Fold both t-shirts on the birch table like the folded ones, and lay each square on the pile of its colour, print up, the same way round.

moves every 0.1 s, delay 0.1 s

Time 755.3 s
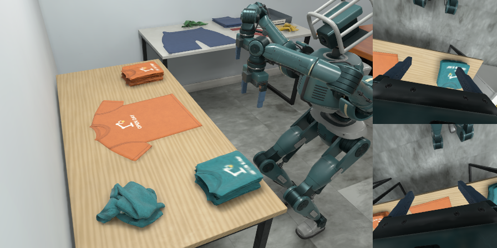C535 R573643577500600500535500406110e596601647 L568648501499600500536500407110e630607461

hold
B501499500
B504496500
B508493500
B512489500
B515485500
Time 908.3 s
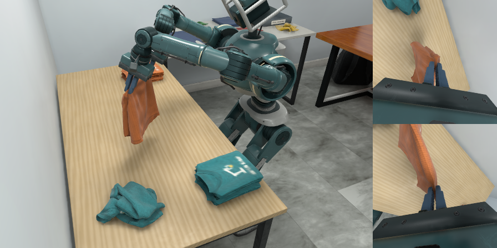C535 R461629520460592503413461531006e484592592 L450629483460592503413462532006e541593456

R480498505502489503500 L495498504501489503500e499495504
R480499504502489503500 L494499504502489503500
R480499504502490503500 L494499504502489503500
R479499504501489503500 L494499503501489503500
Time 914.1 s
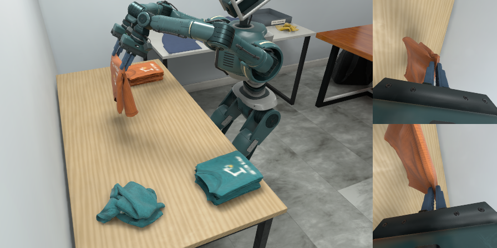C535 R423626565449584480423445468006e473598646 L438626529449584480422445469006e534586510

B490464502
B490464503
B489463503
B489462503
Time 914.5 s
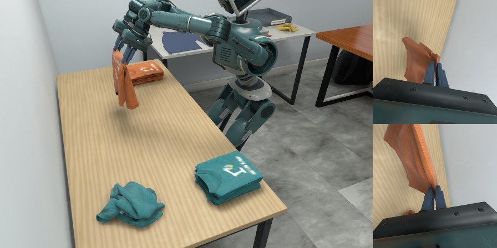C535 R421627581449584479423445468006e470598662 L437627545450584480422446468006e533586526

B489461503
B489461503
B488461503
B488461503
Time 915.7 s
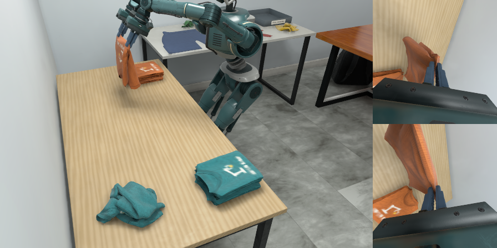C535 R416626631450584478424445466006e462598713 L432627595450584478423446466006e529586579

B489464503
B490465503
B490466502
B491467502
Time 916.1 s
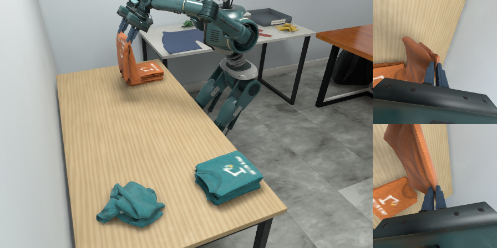C535 R414627646450584477424445465006e460598728 L430627610450584478424446465006e527586595

B491468503
B491469503
B491470502
B492472502
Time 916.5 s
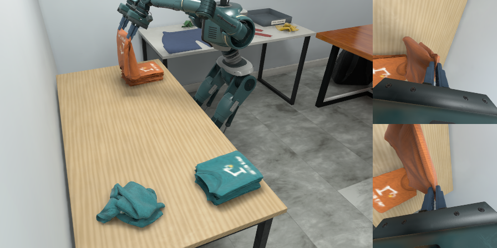C535 R412626659450584477424445464006e457599742 L429627623450584477424445465006e526586609

B492474502
B493476502
B494477502
B494479502
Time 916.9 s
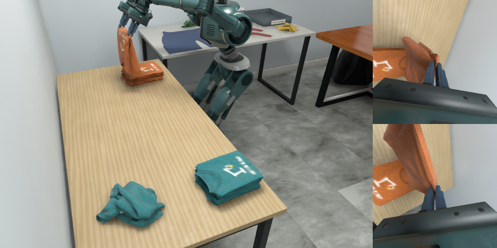C535 R410626669450584476425445464006e455598752 L427626634451584477424445464006e525586620

B494481501
B495483501
B496485501
B496487501
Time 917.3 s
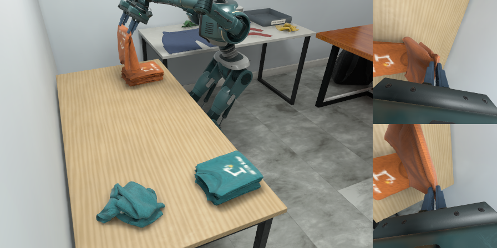C535 R409626676451584476425445464006e454599758 L427626640451584477424445464006e524586626

B497489501
B497491501
B498494501
B499496500
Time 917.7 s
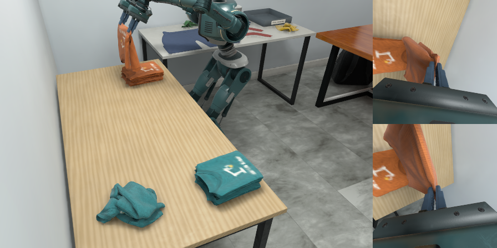C535 R409627680451584476425445463006e453598763 L426627645451584477424446464006e523586631

hold
hold
hold
hold
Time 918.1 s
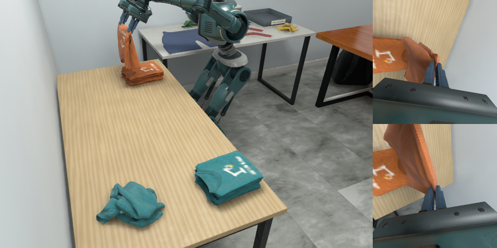C535 R408626681451584476425445463006e453599764 L426627645451584477424446464006e523586632

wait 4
L500500500
hold
hold
R490502498499500502500 L490502498499500502500
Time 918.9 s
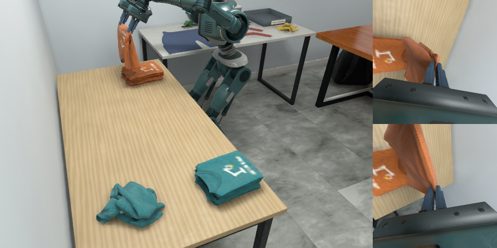C535 R408626681451584476425445463006e452598764 L426627645451584477424446464006e523586632

R480505495498500504500 L481505496498499504500
R476507494498499504500 L477507494498499504500
R477506495498499504500 L477505494498500504500
R478505495498499505500 L477505495498499505500
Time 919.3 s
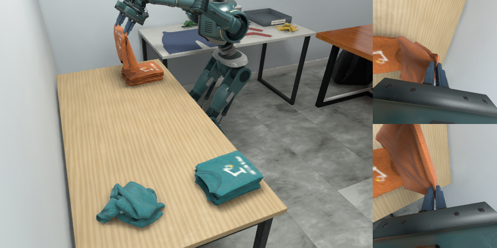C535 R400629679447581474427441465006e452601762 L418629643447581474427441465006e518590636

R477505495499500505500 L477505495498499505500
R478506495498500505500 L478506495498499505500
R480508495498499505500 L480507495498499505500
R483511496498499504500 L483510496498500504500
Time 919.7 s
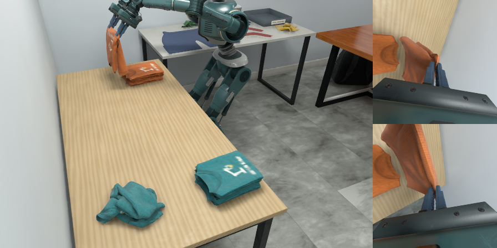C535 R391631676442576471432435466006e451605759 L408631641442576471432435466006e512595640

R487513496498500503500 L487514496498500503500
R492516497499500503500 L492516497499500503500
R497516499499500503500 L497517500499500503500
R503515503500500501500 L504515502
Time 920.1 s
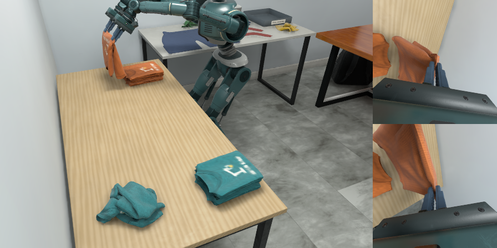C535 R386638675439573469435431468006e450609759 L403638640439573470435432467006e510599640

R509512505 L510513505501500499500
R515510507501500498500 L515509507501500498500
R518508509501500497500 L519507509501499497500
R520507511502500498500 L520507509501499497500
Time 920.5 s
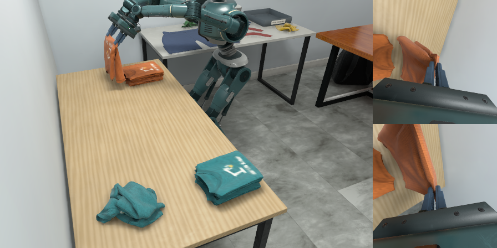C535 R389643677439573470434432467006e449610763 L407643642439573470434432467006e512598638

R520507511502500498500 L521508510502500497500
R519508510501500498500 L520509509
R519510509 L519510509501500499500e509491495
R518512509 L518512509
